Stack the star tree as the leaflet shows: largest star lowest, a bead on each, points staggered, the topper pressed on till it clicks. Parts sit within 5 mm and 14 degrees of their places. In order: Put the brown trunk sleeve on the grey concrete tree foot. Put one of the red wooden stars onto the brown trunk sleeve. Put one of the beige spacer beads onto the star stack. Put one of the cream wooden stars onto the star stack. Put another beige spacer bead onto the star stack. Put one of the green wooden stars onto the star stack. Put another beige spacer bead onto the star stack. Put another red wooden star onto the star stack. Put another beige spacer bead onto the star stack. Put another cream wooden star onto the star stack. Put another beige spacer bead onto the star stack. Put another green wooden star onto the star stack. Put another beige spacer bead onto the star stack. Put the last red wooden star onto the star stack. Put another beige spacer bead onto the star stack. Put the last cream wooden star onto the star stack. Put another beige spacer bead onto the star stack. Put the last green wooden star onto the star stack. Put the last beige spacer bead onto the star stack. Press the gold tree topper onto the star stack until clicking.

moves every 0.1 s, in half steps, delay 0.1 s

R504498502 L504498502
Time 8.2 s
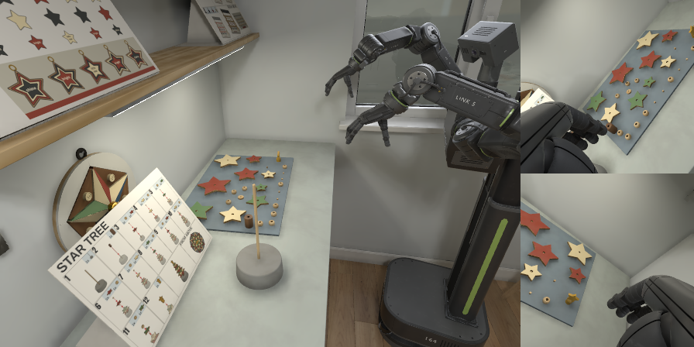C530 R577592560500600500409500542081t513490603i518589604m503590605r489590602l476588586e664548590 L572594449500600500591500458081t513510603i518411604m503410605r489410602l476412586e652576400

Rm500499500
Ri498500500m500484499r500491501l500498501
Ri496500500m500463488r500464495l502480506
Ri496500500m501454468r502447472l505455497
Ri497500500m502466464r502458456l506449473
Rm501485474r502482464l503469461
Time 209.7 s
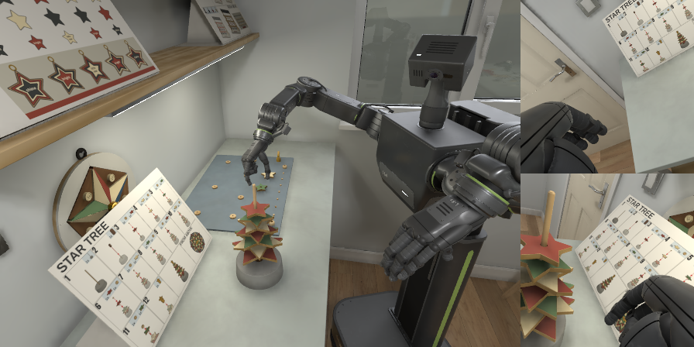C530 R495624455515594470414498450033t512508604i513571605m505536562r492534555l482533550e542584545 L558594337500600500599500516081t513510603i518411604m503410605r489410602l476412586e651576341

R543544632492538498500e583536608
R545544633492538498500
R545544633493538496500
R545546633495538497500
R543546632495540497500
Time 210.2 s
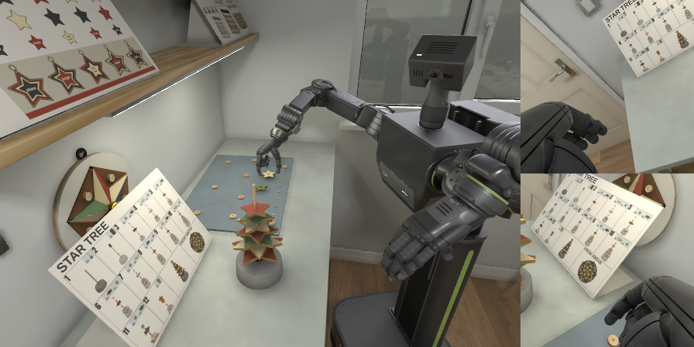C530 R503634483506592461403496476033t512508604i513571605m505536562r492534556l482533550e560592569 L558594337500600500599500516081t513510603i518411604m503410605r489410602l476412586e651576341

R543546632494540499500
R543546632494540499500
R543546632495538497500
R544546630495538497500
R544546630495538497500e639566515
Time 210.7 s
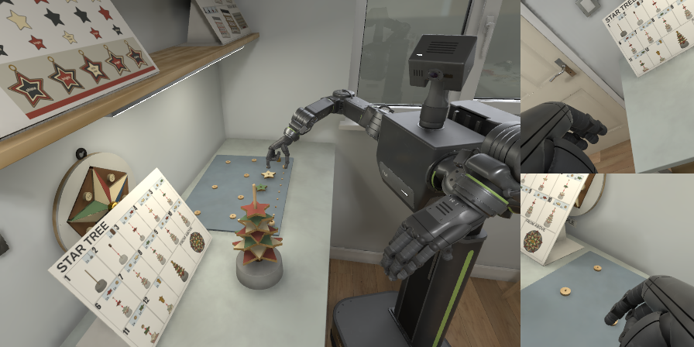C530 R512644513494590456400497507033t512508604i513571605m505536562r492534556l482533550e592609584 L558594337500600500599500516081t513510603i518411604m503410605r489410602l476412586e651576341

R544546630494540499500e638566501
R541544631494540499500e632560491
R542546629492538498500e623548482
R543546632495536497500e611538475
R542546629495532497500e601528472
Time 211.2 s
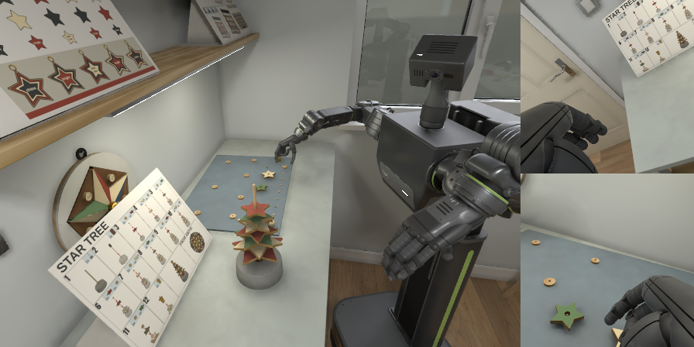C530 R521654541482587454406499535033t512508604i513571605m505536562r492534556l482533550e620621583 L558594337500600500599500516081t513510603i518411604m503410605r489410602l476412586e651576340

R540542621496524498500e582518474
R535538609498516499500e564510478
R529530590e545504483
R521524570e532504487
R513516543e517500493
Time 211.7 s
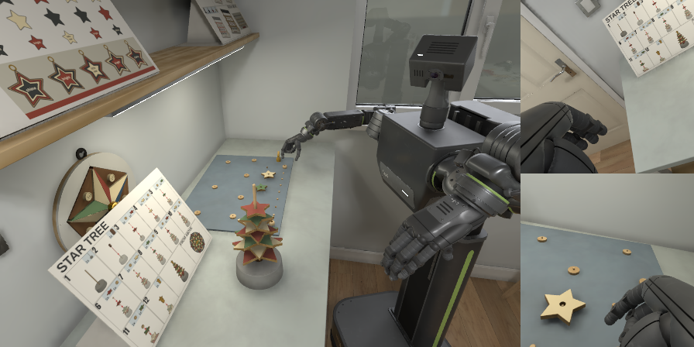C530 R527661563477586455411500545033t512508604i513571605m505536562r492534556l482533550e633624578 L558594337500600500599500516081t513510603i518411604m503410605r489410602l476412586e651576341

R507508522
hold
hold
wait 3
R499500497
R500500496
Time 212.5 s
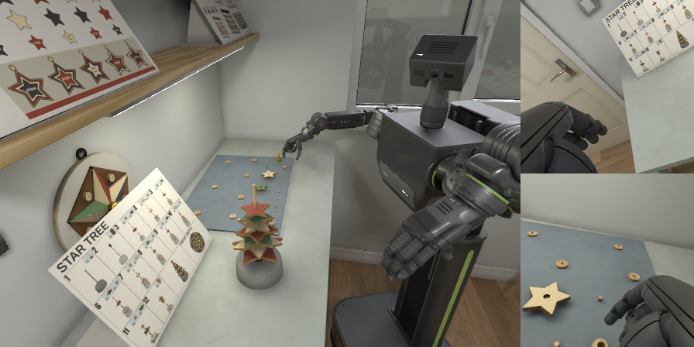C530 R528662565477587455411500545033t512508604i513571605m505536562r492534556l482533550e634624578 L558594337500600500599500516081t513510603i518411604m503410605r489410602l476412586e651576341

hold
hold
hold
R494506503t500503500i500497500
R487514507t500506500i500495500
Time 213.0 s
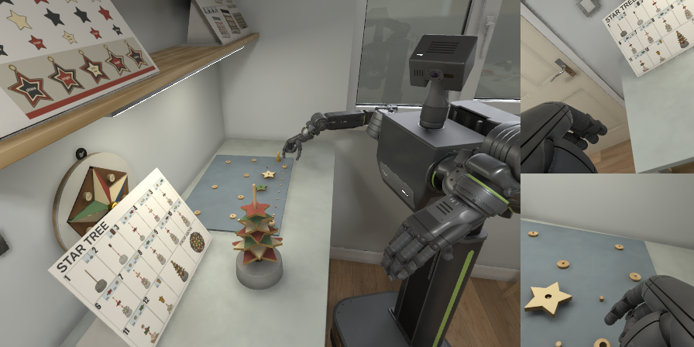C530 R528663565477587455411500545033t513508604i513570605m505536562r492534556l482533550e634624578 L558594337500600500599500516081t513510603i518411604m503410605r489410602l476412586e651576341

R482518508
R481520510t500504500i500495500
R483520511t500504500i500495500
R483520511t500501500i500498500
R484522509t501507499i501493499m500500499r500500499l500500499
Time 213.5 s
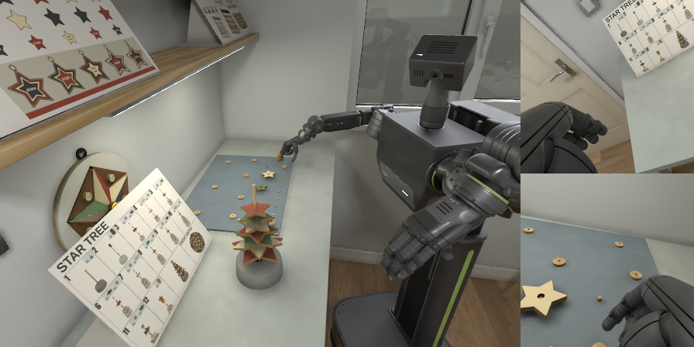C530 R524667567478586455411500545022t513515604i513563605m505536562r492534556l482533550e630623580 L558594337500600500599500516081t513510603i518411604m503410605r489410602l476412586e651576341

R487524507t500500501i500498500m500500501r499500500l500500501
R490526506t500505499i500494499m500500499r500500499l501500500
R495528504t499499500i499503500m500500501r500500501l500500501e493508501
R499528502t500499500i500503500
R500524500
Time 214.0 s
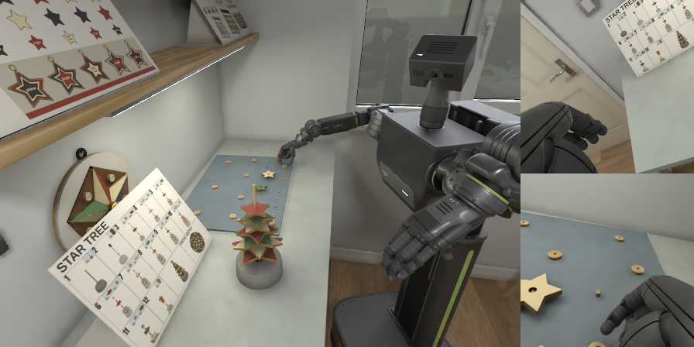C530 R522673568477587455411500545018t513518604i513561605m505536562r492534556l482533550e627624580 L558594337500600500599500516081t513510603i518411604m503410605r489410602l476412586e651576341

R500518500
R500508500
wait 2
Rt500503500i500498500
Rt500505500i500496500
Rt500505500
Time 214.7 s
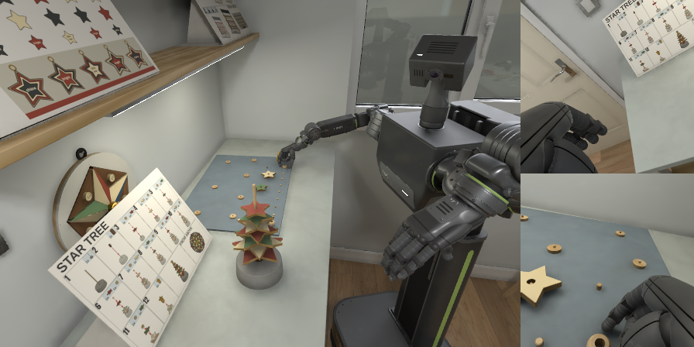C530 R522675568477587455411500545019t513517604i513562605m505536563r492534556l482533550e626624580 L558594337500600500599500516081t513510603i518411604m503410605r489410602l476412586e651576341

Rt500505500i500496500
Rt500504500i500496500
Rt500504500i500496500
Rt500504500i500496500
Rt500502500i500498500
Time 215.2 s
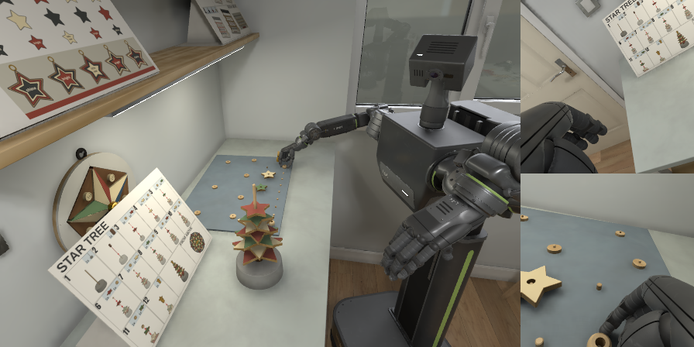C530 R522675568477587455411500545010t513524605i513556605m505536563r492534556l482533550e626624580 L558594337500600500599500516081t513510603i518411604m503410605r489410602l476412586e651576341

Rt500503499i500496499m500500499r500500499l500500499
Rt500508498i501492498m500500498r500500498l501500498
Rt501511496i502489496m500500497r500500497
Rm500500497l501500498
R502496501t501512497i501489497m500500497r500500498l501500498
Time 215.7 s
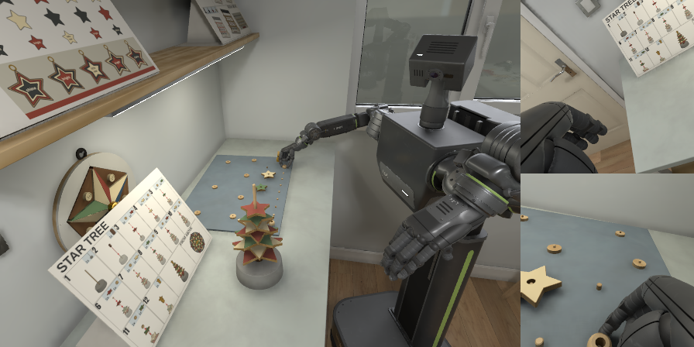C530 R522675568477587455411500545007t513526604i514554605m506536560r492534553l483533548e626624580 L558594337500600500599500516081t513510603i518411604m503410605r489410602l476412586e651576341

R502484501t501512497m500500497r500500498l500500498
R501470498r500500498l500500498
R499448493m500500497r500500498l500500498e510498498
R498430487e507496499
R495420470500498500500m500500497r500500498l500500498e499494502
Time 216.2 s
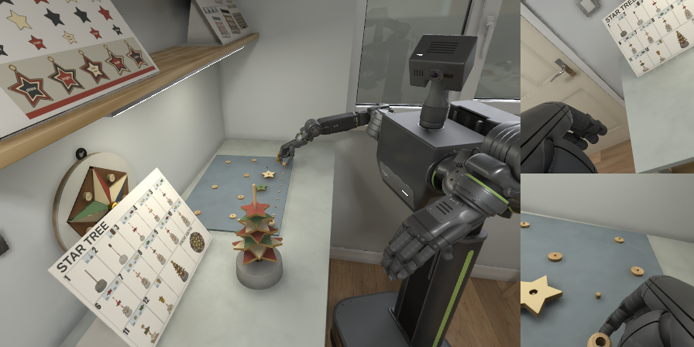C530 R522667567477587455411500546007t513526604i513554605m506536555r492534550l482533545e627623580 L558594337500600500599500516081t513510603i518411604m503410605r489410602l476412586e651576341

R492418451500494500500e488492505
R484424424500490500500e474488511
R479432403500484500500m500501499r500501498l500501499e458488514
R477438386500480500500
R476440379500476500500
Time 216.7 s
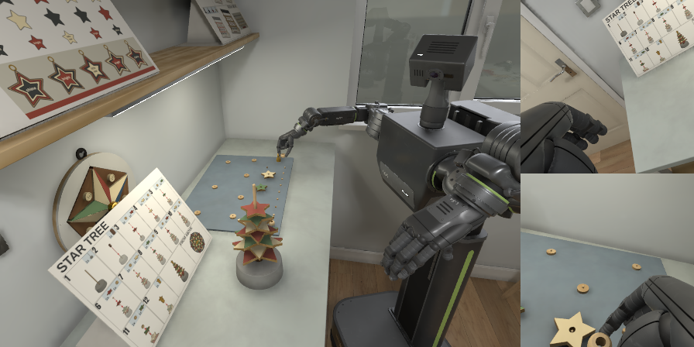C530 R519653554480587455408500540007t513526604i513554605m506537553r492534548l482534543e624622582 L558594337500600500599500516081t513510603i518411604m503410605r489410602l476412586e651576341

R476438376499474502500
R476438376497472501500r499501499l500501500
R476438376497472501500
R476438376498472499500
R477438374500472500500
